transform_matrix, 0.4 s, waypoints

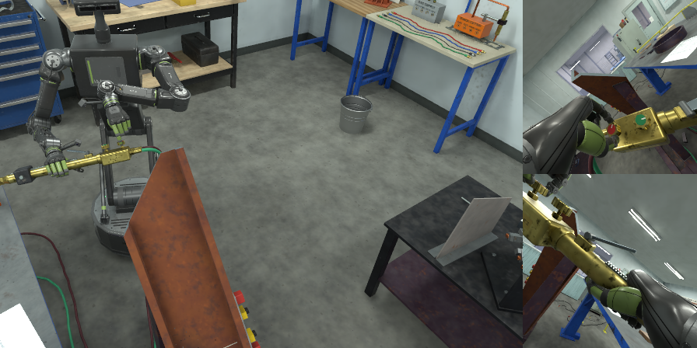R 634 -134 1005, 77 29 -57, 55 14 82, 0, tips 76 58 100, 20 33 82, 6 28 75, -8 25 73, -19 25 74. L 550 77 1119, 41 19 -89, -86 -25 -45, 8, tips 15 -32 124, 18 -67 126, 6 -44 64, -10 -41 57, -21 -40 52. Base. Camera 1972 313 2141, -74 18 -65, 18 98 6
right matrix: -0.321 0.555 0.768 0.634 0.946 0.144 0.291 -0.134 0.051 0.819 -0.571 1.005; gripper: 0.000; thumb: 0.076 0.058 0.100; index: 0.020 0.033 0.082; middle: 0.006 0.028 0.075; ring: -0.008 0.025 0.073; little: -0.019 0.025 0.074
left matrix: 0.305 -0.860 0.410 0.550 -0.950 -0.247 0.188 0.077 -0.061 -0.447 -0.893 1.119; gripper: 0.008; thumb: 0.015 -0.032 0.124; index: 0.018 -0.067 0.126; middle: 0.006 -0.044 0.064; ring: -0.010 -0.041 0.057; little: -0.021 -0.040 0.052
base: 0.000 0.000 0.000

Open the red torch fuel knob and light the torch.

right matrix: -0.325 0.576 0.750 0.631 0.941 0.114 0.320 -0.135 0.098 0.810 -0.579 1.008; thumb: 0.068 0.079 0.089; index: 0.020 0.031 0.080; middle: 0.006 0.029 0.071; ring: -0.008 0.025 0.070; little: -0.016 0.025 0.068
left matrix: 0.324 -0.852 0.410 0.549 -0.944 -0.264 0.196 0.078 -0.058 -0.451 -0.891 1.118; gripper: 0.000; thumb: 0.021 -0.057 0.114; index: 0.020 -0.041 0.116; middle: 0.006 -0.045 0.063; ring: -0.010 -0.043 0.056; little: -0.021 -0.041 0.051
